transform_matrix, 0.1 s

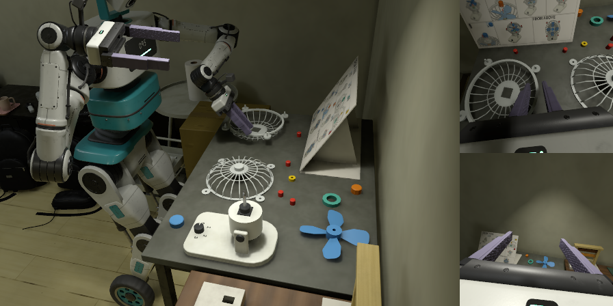R 414 -350 501, 96 22 -15, 20 -97 -14, 128. L 480 68 68, 60 6 -80, 11 -99 0, 32. Base. Camera 797 -1138 773, -26 80 -54, 96 27 -6
right matrix: 0.177 0.200 0.964 0.414 -0.103 -0.970 0.220 -0.350 0.979 -0.138 -0.151 0.501; gripper: 0.128
left matrix: 0.792 0.106 0.601 0.480 0.084 -0.994 0.065 0.068 0.605 -0.001 -0.796 0.068; gripper: 0.032
base: 0.000 0.000 0.000

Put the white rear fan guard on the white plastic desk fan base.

left matrix: 0.790 0.104 0.604 0.489 0.085 -0.995 0.061 0.069 0.607 0.003 -0.794 0.052
